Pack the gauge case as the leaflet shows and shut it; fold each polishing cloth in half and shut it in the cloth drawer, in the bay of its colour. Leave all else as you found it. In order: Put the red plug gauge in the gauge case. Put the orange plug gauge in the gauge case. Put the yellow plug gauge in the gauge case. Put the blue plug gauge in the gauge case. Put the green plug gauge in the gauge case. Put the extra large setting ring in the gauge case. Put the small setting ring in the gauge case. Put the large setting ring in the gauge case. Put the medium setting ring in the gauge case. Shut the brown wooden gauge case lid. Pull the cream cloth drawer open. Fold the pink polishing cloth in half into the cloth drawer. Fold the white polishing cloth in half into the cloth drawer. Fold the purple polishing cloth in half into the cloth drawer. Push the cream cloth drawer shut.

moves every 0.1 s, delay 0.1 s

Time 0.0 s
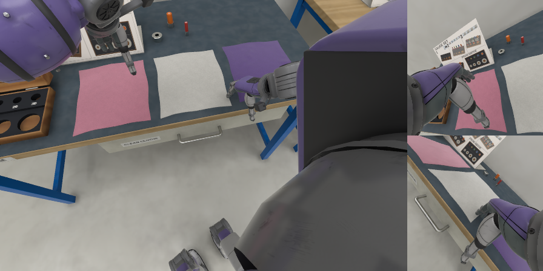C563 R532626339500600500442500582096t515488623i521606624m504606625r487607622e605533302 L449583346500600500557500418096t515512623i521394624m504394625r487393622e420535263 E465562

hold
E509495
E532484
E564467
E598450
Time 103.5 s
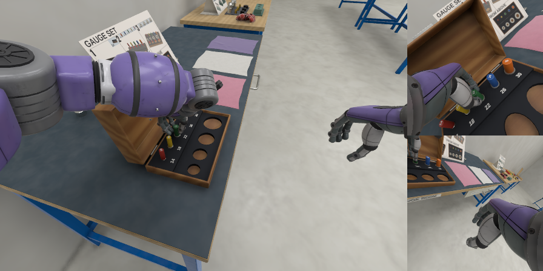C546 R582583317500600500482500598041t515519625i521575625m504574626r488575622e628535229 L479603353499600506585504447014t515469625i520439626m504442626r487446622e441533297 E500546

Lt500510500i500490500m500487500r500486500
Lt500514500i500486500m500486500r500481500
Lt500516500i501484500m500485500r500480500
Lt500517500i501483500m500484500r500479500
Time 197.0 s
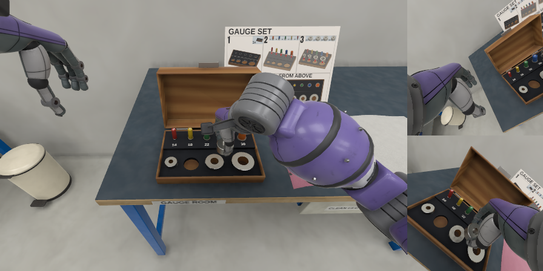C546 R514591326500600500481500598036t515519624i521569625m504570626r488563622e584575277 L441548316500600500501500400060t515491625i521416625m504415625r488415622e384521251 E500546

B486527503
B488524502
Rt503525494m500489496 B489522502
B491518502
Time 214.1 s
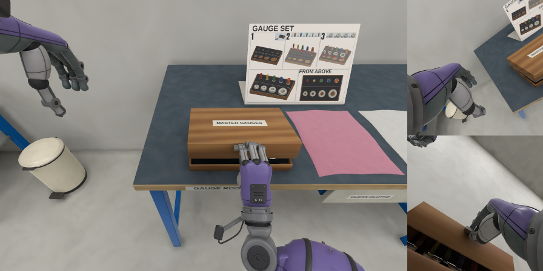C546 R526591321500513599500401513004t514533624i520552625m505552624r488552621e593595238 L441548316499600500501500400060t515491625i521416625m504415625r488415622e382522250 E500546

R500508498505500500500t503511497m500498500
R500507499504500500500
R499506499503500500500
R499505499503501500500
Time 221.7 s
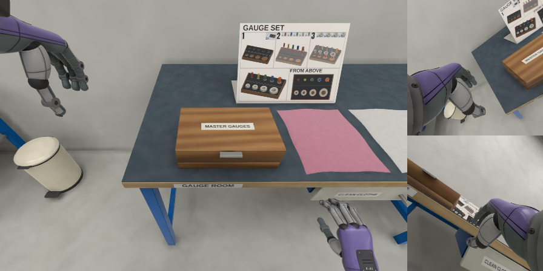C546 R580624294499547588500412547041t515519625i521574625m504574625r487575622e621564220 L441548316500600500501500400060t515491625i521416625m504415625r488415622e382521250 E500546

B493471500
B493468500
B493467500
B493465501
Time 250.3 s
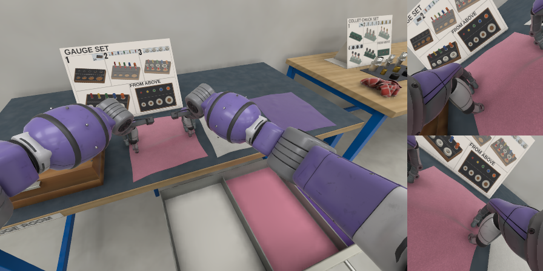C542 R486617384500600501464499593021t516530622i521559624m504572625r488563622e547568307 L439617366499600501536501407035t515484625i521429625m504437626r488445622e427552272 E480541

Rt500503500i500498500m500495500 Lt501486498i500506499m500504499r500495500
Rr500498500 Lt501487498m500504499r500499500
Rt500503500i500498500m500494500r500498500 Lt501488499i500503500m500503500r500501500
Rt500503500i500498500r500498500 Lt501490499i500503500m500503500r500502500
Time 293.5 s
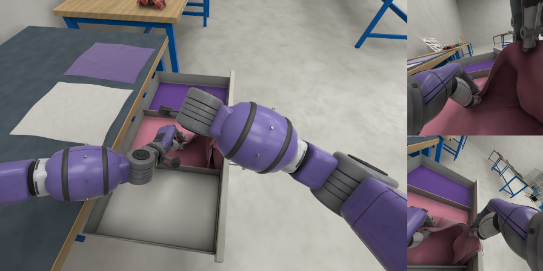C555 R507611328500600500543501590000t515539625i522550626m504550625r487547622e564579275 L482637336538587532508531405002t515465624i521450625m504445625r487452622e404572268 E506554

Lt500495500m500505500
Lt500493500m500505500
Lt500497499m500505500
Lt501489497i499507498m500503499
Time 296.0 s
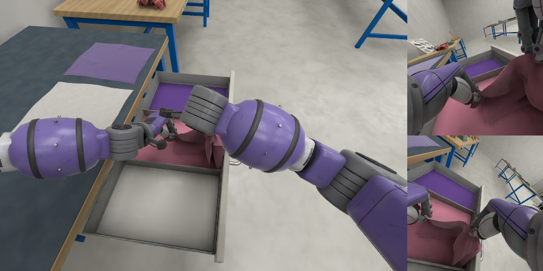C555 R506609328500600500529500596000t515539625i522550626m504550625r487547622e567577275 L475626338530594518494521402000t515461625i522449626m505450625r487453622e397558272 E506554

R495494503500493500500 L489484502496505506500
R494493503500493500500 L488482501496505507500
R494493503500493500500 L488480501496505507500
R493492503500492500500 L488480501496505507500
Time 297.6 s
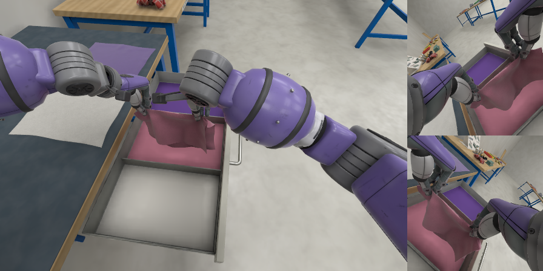C555 R496596332500600500491500600000t514539625i522550626m504550625r487547622e567569282 L459597337501600500466500406000t515461625i522449626m505450625r487453622e390531272 E506554

R499496501 L499494500500502501500
hold
hold
hold
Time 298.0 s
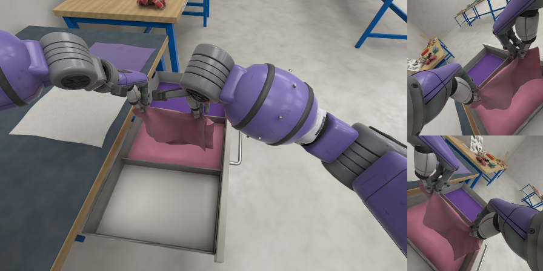C555 R496594332500600500488500599000t514539625i522550626m504550625r487547622e567568282 L459595337500600500464500407000t515461625i522449626m505450625r487453622e390529272 E506554

L500500500
hold
hold
hold
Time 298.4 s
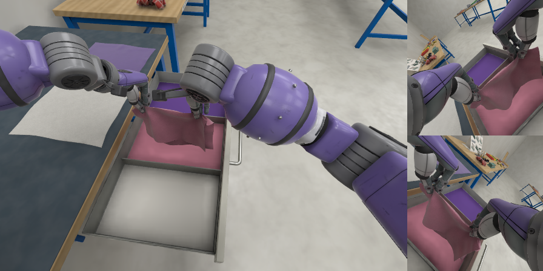C555 R496594332500600500488500599000t514539625i522550626m504550625r487547622e567568282 L459595337500600500464500407000t515461625i522449626m505450625r487453622e390529272 E506554

hold
hold
hold
R499502493 L498501493
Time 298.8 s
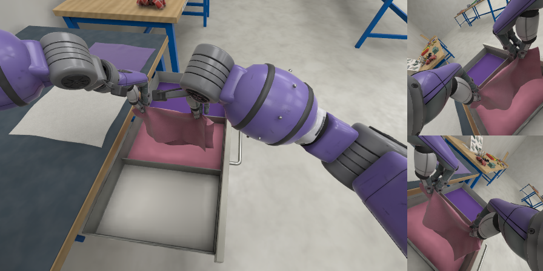C555 R496594332500600500489500599000t514539625i522550626m504550625r487547622e567568282 L459595337500600500464500407000t515461625i522449626m505450625r487453622e390529272 E506554

R498504486 L496503487
R498505484 L495504485
R498505486 L496505486500500501500
R498505489 L496506488
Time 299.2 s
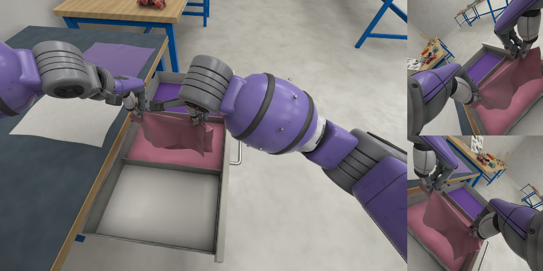C555 R495596327500600500488500599000t514539625i522550626m504550625r487547622e567570281 L457596332500600500464500407000t515461625i522449626m505450625r487453622e388530269 E506554

R499506491499500500500 L496507490
R500507494 L497508494
R500508496e503501497 L498509497
R500510498e504501497 L499510499
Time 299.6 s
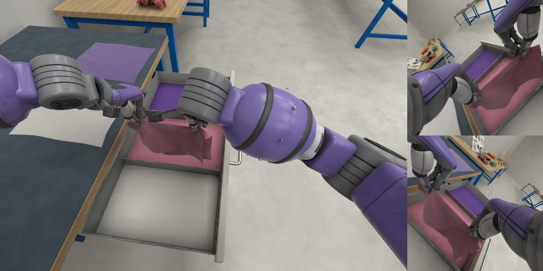C555 R495599323500600500488500599000t514539625i522550626m504550625r487547622e568572279 L456599329499600500464500407000t515461625i522449626m505450625r487453622e386531266 E506554

R501511500 L500510500
R501512501 L500511500
R501512502 L500511501
R501512504 L500511504
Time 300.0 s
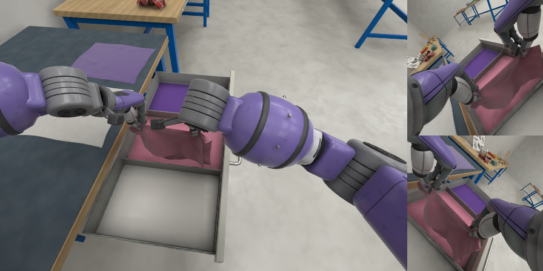C555 R495604323500600499488501599000t514539625i522550626m504550625r487547622e568573278 L456604328499600500464499407000t515461625i522449626m505450625r487453622e386533267 E506554

R502510506 L500510506
R502510509 L500510509
R502509512 L501509512
R503510514 L501510514
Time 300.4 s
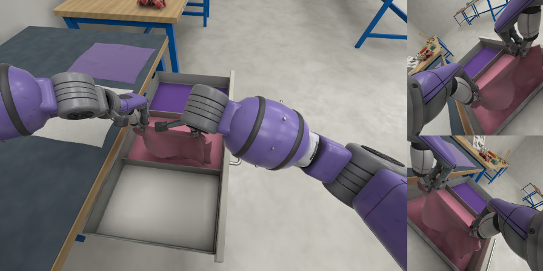C555 R495608326500600499488501599000t514539625i522550626m504550625r487547622e568575277 L456608332499600500464499407000t515461625i522449626m505450625r487453622e388535269 E506554

R503511515 L501510514
R502513515 L502512514
R502514515 L502514515
R501516515 L502516515e510504512
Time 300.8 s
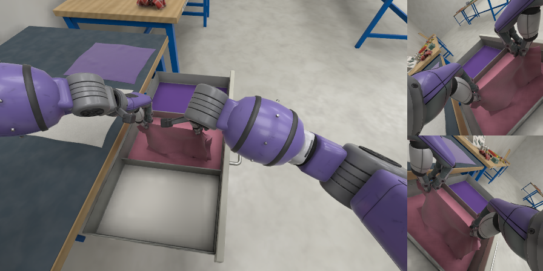C555 R496614333500600499489501599000t515540625i522550626m504550625r487547622e568575277 L457613338499600499464499407000t515461625i522449626m505450625r487453622e391537273 E506554

R500517514 L501516515
R501518514 L502517515
R501517515e496500501 L502518514
R502517514e496499501 L502518513
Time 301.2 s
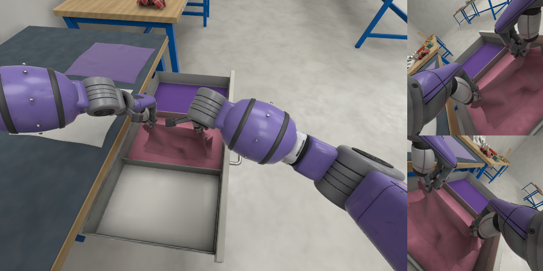C555 R496621339500600499489501599000t514540625i522550626m504550625r487547622e566576277 L458621344499600499464499407000t515461625i522449626m505450625r487453622e396539278 E506554

R502516513e496501500 L502518512
R502518512e495502499 L502518512501500500500
R502519512 L501519512
R502517511 L501517512
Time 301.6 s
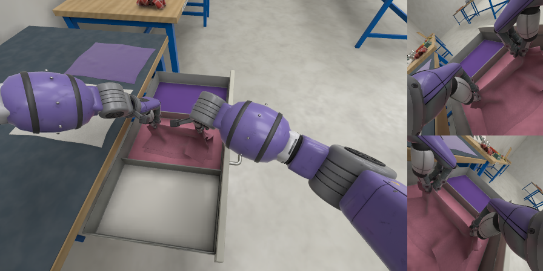C555 R497628344500600499488501599000t514540625i522550626m504550625r487547622e563576277 L459629350499600500464500407000t515461625i522449626m505450625r487453622e401543282 E506554

R502516509 L501517510
R502514507 L501514508
R501513506 L500513506
R501513506 L500512506
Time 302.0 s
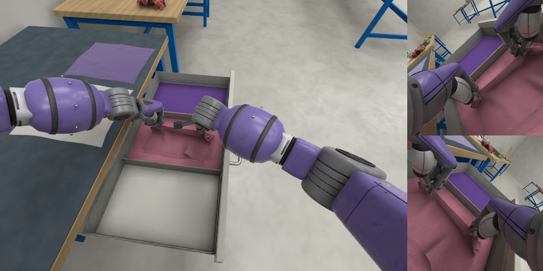C555 R498635348500600499489501599000t514540625i522550626m504550625r487547622e560577277 L459635354500600500464500407000t515461625i522449626m505450625r487453622e405547285 E506554

R501512505 L500511506
R502511504 L500511504
R501510503 L500510502
R501506502 L500505502
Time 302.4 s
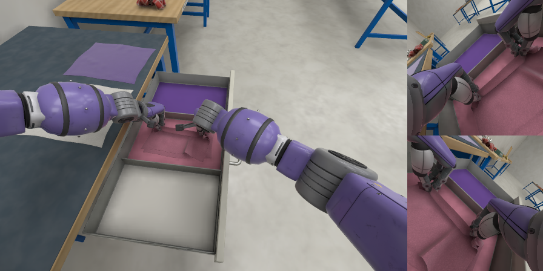C555 R498640350500600499488501599000t515540625i522550626m504550625r487547622e557578277 L459640356499600500464500407000t515461625i522449626m505450625r487453622e408550286 E506554

hold
R501501501 L499502500
hold
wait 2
R501498500502500500500 L499500500501499499500
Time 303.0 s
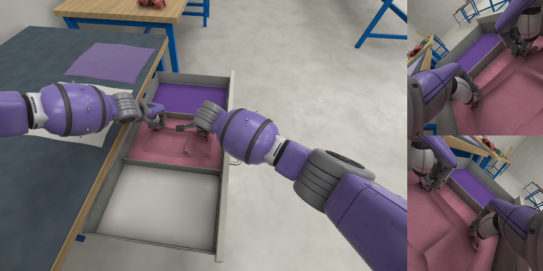C555 R498641351500600500488500599000t514540625i522550626m504550625r487547622e557578277 L459641356499600500464500407000t515461625i522449626m505450625r487453622e409551287 E506554

R501496501504499501500 L500498500503499498500
R501495501505499501500 L500497500504499498500
R501495502505499501500 L500496501505498498500
R501497502505499501500 L500497502505498498500
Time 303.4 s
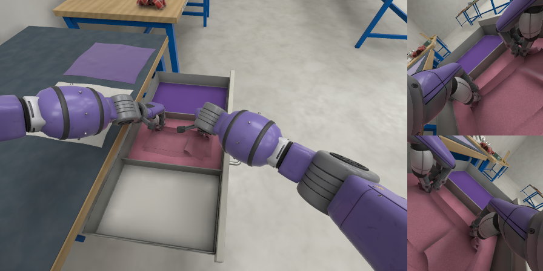C555 R498639351499600504488496599000t514540625i522550626m504550625r487547622e559579276 L460640356501600504465504406000t515461625i522449626m505450625r487453622e408552285 E506554

R501498502505499500500 L501498502504498498500
R501499502505499500500 L501499502504498498500
R502500503505499501500 L501500503505499498500
R502501503505499501500 L502500503505499498500
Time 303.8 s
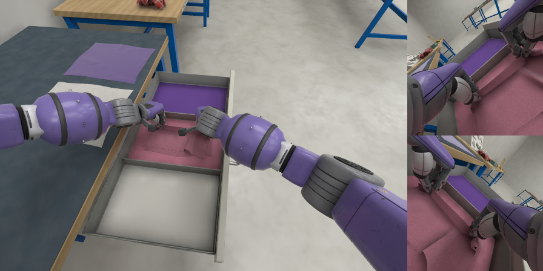C555 R499638352498599512486488598000t514540625i522550626m504550625r487547622e561580275 L460639357504599510468511406000t515461625i522449626m505450625r487453622e406556282 E506554

R502501504505499501500 L502500504505498498500
R502501504506499501500e504501499 L502501504506498498500
R502501505506498501500 L502501504506498499500
R503501505506498501500 L503500505506498499500
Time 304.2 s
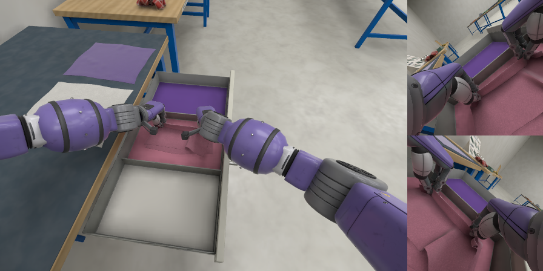C555 R500639354497598519485480597000t514540625i522550626m504550625r487547622e562581273 L461639359506598518471519406000t515461625i522449626m505450625r487453622e406560279 E506554

R504501505505499501500 L503500506506498498500e503508497
R503501506505499501500 L502501506506498498500e503509497
R503501506506498501500 L502501506505498499500e504511496
R502501503 L501501504503499499500e503508497
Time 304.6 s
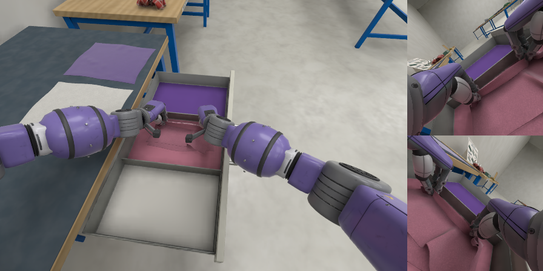C555 R501639357495596527483472595000t514540625i522550626m504550625r487547622e563582272 L462639362508596527474528408000t515461625i522449626m505450625r487453622e407564278 E506554

hold
hold
hold
hold
R498495500497501499500 L499495499497501501500
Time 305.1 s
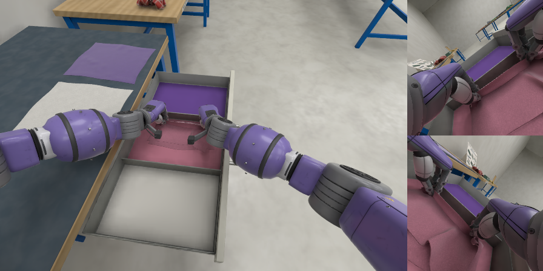C555 R501639358494595530482469593000t514540625i522550626m504550625r487547622e564582272 L462639363508595530475531408000t515461625i522449626m505450625r487453622e407566277 E506554

R496489499493501498500 L498489498493503503500
R495487498490501498500 L497487498491503503500
R496489496489501498500 L496489497490503503500
R497491496490501498500 L497491496490502503500
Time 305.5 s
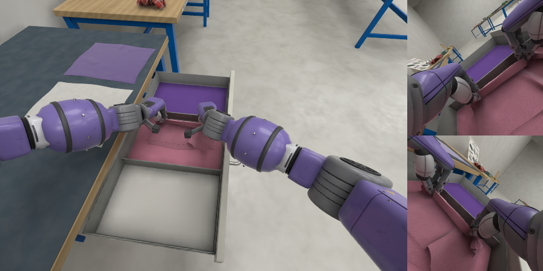C555 R500636357496598522483478596000t514540625i522550626m504550625r487547622e563579275 L461636362506597522472523407000t515461625i522449626m505450625r487453622e406559280 E506554

R497493496490501498500 L497492496489501504500
R497496495488500498500 L498495495488501504500
R498497494488500498500 L499496494488501504500
R499498493487500498500 L500498493488500504500
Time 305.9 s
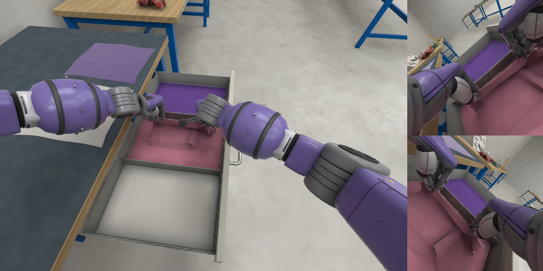C555 R499633355499600506483494598000t514540625i522550626m504550625r487547622e560575279 L460633360502600506469506405000t515461625i522449626m505450625r487453622e407549286 E506554

R499498493487500498500 L500498493488500504500
R500499494489500498500 L500499494489500504500e510488510
R499499495491500498500 L499500495490500503500e509490508
R500500497492500498500 L500501497492500503500
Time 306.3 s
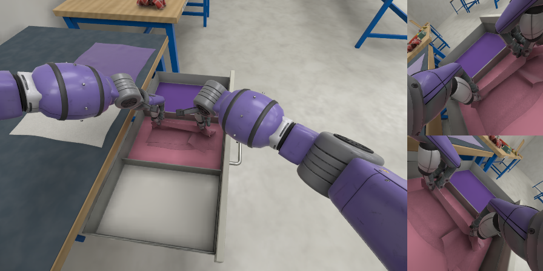C555 R498632351502599488483512598000t514540625i522550626m504550625r487547622e557572282 L460632356496599489469488406000t515461625i522449626m505450625r487453622e411544290 E506554

R500502499494500499500 L500502498494500502500
R500504500495500499500 L500505499496500502500
R500506500496500499500 L501506499496500501500
R500508500496500499500 L500509500496500501500
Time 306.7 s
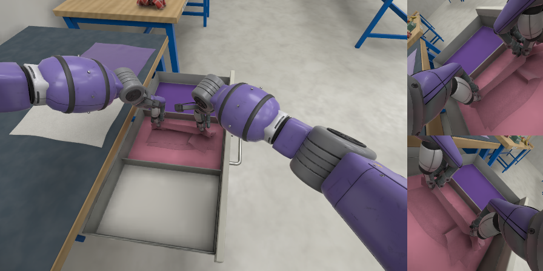C555 R498633350504598478484522596000t514540625i522550626m504550625r487547622e553570283 L460633355493598479469478407000t515460625i522449626m505450625r487453622e414543292 E506554

R500510499497500499500 L500510500497500501500
R500511500498500500500 L500512500498500501500
R500512500499500500500 L500511501499500501500
R501508500 L500507500
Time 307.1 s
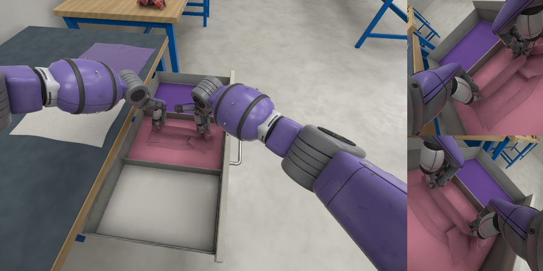C555 R498637349505596474484527595000t514540625i522551626m504550625r487547622e549570283 L460637354492596475469473409000t515460625i522449626m505450625r487453622e417546293 E506554

hold
hold
hold
R499493499501501500500 L499493498501500499500
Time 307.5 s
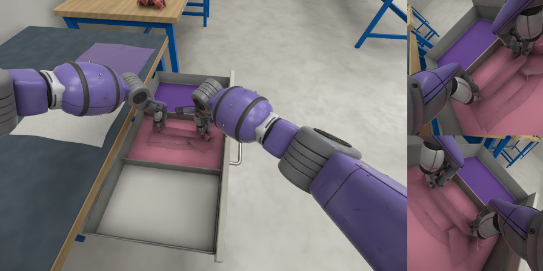C555 R498639349505596473484527595000t514540625i522551626m504550625r487547622e549570283 L460639354491596474470473409000t515460625i522449626m505450625r487453622e418547293 E506554

R498485497503502500500e513498501 L498484496503500499500
R499480494504502501500e518498501 L498479494504501499500
R499479492504502501500 L498479492504501499500
R499477491504502501500 L498477491504501498500
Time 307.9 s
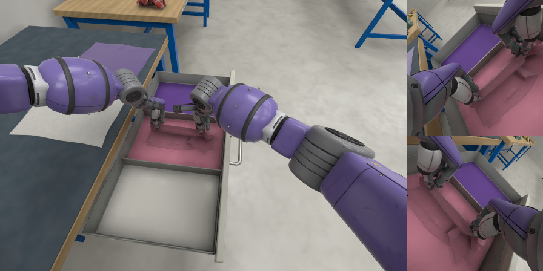C555 R498632348503597478486522596000t514540625i522551626m504550625r487547622e553570283 L459632353492597479468478408000t515460625i522449626m505450625r487453622e413543292 E506554

R498475490504501501500 L497475489504500498500e480484489
R498471488505500500500 L497471487505500498500e479484487
R498468486505500500500 L498468485505500498500e478483485
R498466483505500501500 L498465483505500498500
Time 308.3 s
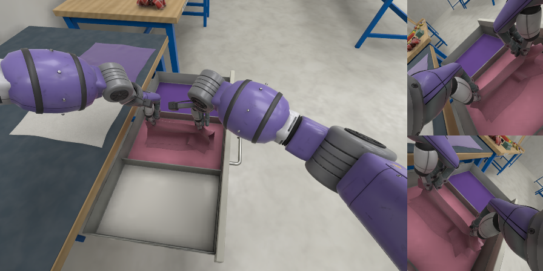C555 R497621343502599485487515598000t514540625i522550626m504550625r487547622e560570282 L458621348495599486468485406000t515460625i522449626m505450625r487453622e404537287 E506554

R498465481505500501500 L497464482505500498500
R498466480505500500500 L497466481504500498500
R498471481504500500500e509493502 L497473481503500499500
R497478482503500500500e507494501 L498479482503501499500
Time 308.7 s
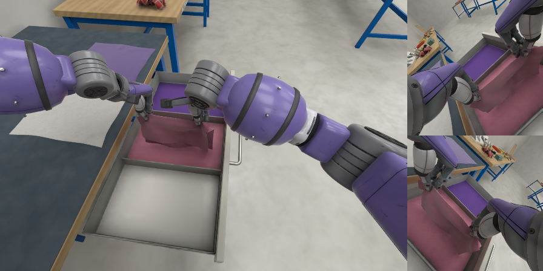C555 R496606335501600494487506599000t514540625i522550626m504550625r487547622e567568282 L457606340498600494468493406000t515460625i522449626m505450625r487453622e395531278 E506554

R497483482503500500500e504497500 L498483482503501499500
R497487482502500500500 L498486482502500499500
R497489482502500500500 L498488482502500499500
R498492485 L498492485
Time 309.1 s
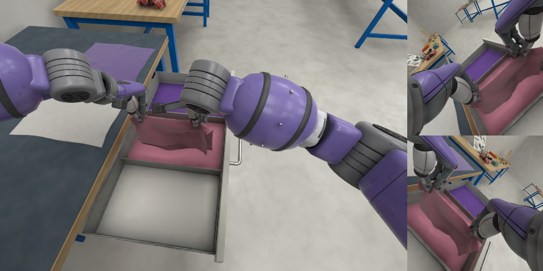C555 R495599328501600498487502599000t514540625i522550626m504550625r487547622e569567282 L457599332499600498467498406000t515460625i522449626m505450625r487453622e389529270 E506554

R498494487501500500500 L498495487501500499500
R498498490 L498498490
R499502493 L498502492
R499505494 L499505494
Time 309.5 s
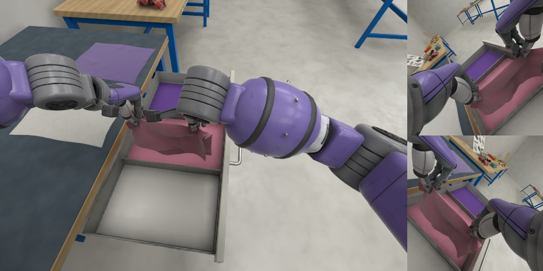C555 R494597322500600500487500599000t514540625i522550626m504550625r487547622e569567282 L456597327500600500467500406000t515460625i522449626m505450625r487453622e385529265 E506554

R499507495 L499507495
R500509496 L499509496
R500510497 L500510497
R500510499 L500510499
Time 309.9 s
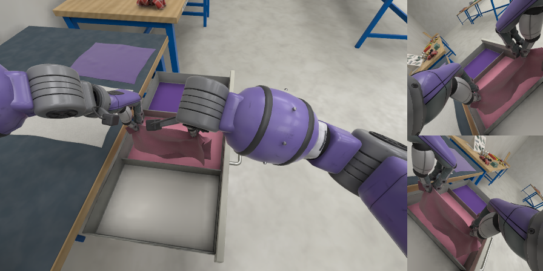C555 R494600320500600500487500599000t514540625i522550626m504550625r487547622e569569281 L455600325500600500467500406000t515460625i522449626m505450625r487453622e385531264 E506554

R500511501 L500512500
R500513502 L500513502
R501513503 L501513503
R501512505 L501512505
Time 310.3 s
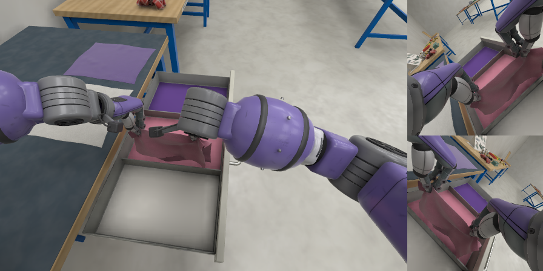C555 R494605321500600500487500599000t514540625i522550626m504550625r487547622e569571279 L455606326500600500467500406000t515460625i522449626m505450625r487453622e386532265 E506554

R501512506e502500499 L501511507
R502512508 L500512509
R502512510 L501512510e507501510
R502512510 L501512511
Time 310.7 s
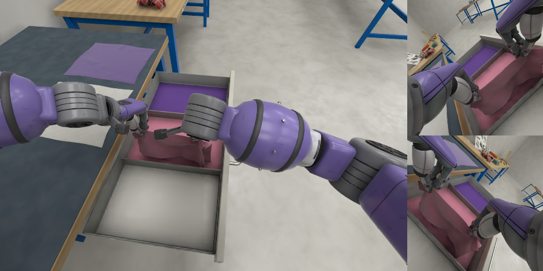C555 R495611324501600500487501599000t514540625i522550626m504550625r487547622e570572278 L456611329500600500467500406000t515460625i522449626m505450625r487453622e387534268 E506554

R502512511 L501512511
R502514512 L501515511
R502515513499500500500 L501516512499500500500
R503516514 L502516514499500501500
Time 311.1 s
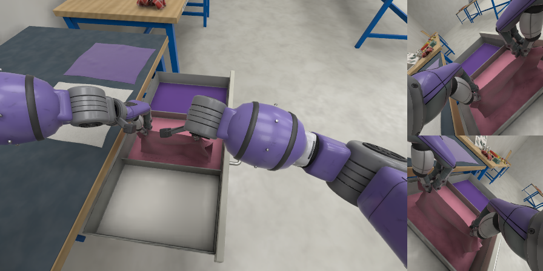C555 R495617329501600499487501599000t514540625i522550626m504550625r487547622e570573278 L456617334500600499467500406000t515460625i522449626m505450625r487453622e391536272 E506554

R503517514499500500500 L502517515499500501500t503470486
R502518513498500500500 L503517515499500501500
R502517513498500500500 L502516513498500501500
R502516512499500500500 L502516512
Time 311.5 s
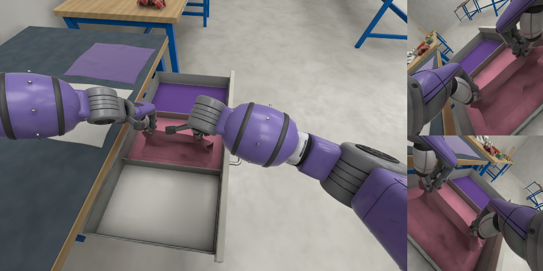C555 R496624335501600496487504599000t514540625i522550626m504550625r487547622e567574278 L457624340499600497467497406000t515460625i522449626m505450625r487453622e396539278 E506554

R501515511499500500500 L501515512499500500500
R502515511498500500500 L501515511498500500500
R502514511498500500500 L501514510498500501500e513502512
R502513511498500500500e493498504 L502512511498500501500
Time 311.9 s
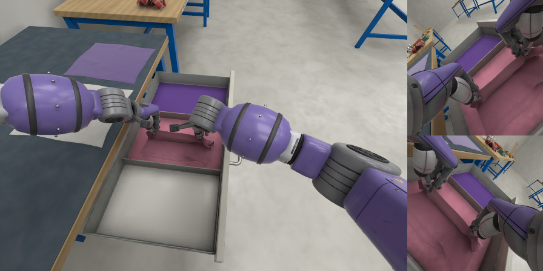C555 R497631340501600493487507599000t514540625i522550626m504550625r487547622e564575278 L458631345498600494467494406000t515460625i522449626m505450625r487453622e401542282 E506554

R502512511498500500500e492496505 L501511511498500501500
R501510510498500499500 L500510510498500501500
R501510508498500499500 L500510509498500501500
R501509509498500500500 L501509509498500501500
